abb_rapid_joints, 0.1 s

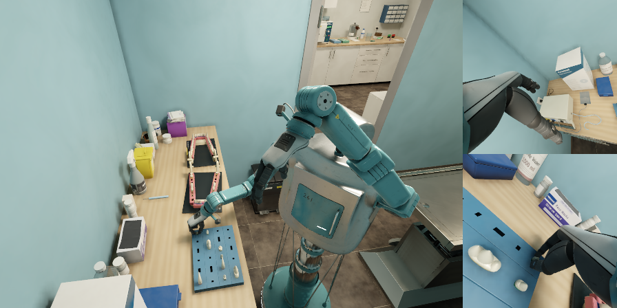R joints 1 22 11 103 3 -74 31, 421 -447 40, 0 0 -100, 80 -60 0, 1, tips 15 36 125, 16 59 125, 6 44 68. L joints 139 -15 -66 20 71 -102 34, 485 -5 693, 8 0 -100, -100 0 -8, 96, tips 15 12 123, 21 -106 124, 4 -106 125. Torso joints 488. Base. Camera 873 234 1108, -59 -56 -58, -69 73 -1
T_ROB_R: MoveAbsJ [1.1,21.9,11.3,102.7,3.5,-73.8,31.3], vmax, fine, tool0;
T_ROB_R: g_MoveTo 0.6;
T_ROB_R: Set_thumb [15.2,35.7,124.7];
T_ROB_R: Set_index [15.7,59.0,125.5];
T_ROB_R: Set_middle [6.2,43.7,68.2];
T_ROB_L: MoveAbsJ [138.5,-14.7,-66.4,19.6,70.8,-102.4,33.5], vmax, fine, tool0;
T_ROB_L: g_MoveTo 96.0;
T_ROB_L: Set_thumb [15.2,12.0,123.1];
T_ROB_L: Set_index [21.2,-105.7,124.2];
T_ROB_L: Set_middle [4.1,-106.2,125.3];
Set_torso [487.8];
Set_base [0.0,0.0,0.0];

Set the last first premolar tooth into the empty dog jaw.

T_ROB_R: MoveAbsJ [1.6,22.7,12.0,105.6,4.5,-77.2,30.8], vmax, fine, tool0;
T_ROB_R: g_MoveTo 0.0;
T_ROB_R: Set_thumb [15.8,39.5,123.8];
T_ROB_R: Set_index [16.0,55.5,124.4];
T_ROB_R: Set_middle [6.1,43.6,67.9];
T_ROB_L: MoveAbsJ [138.5,-14.7,-66.4,19.7,70.8,-102.4,33.6], vmax, fine, tool0;
Set_base [-0.2,0.0,0.0];
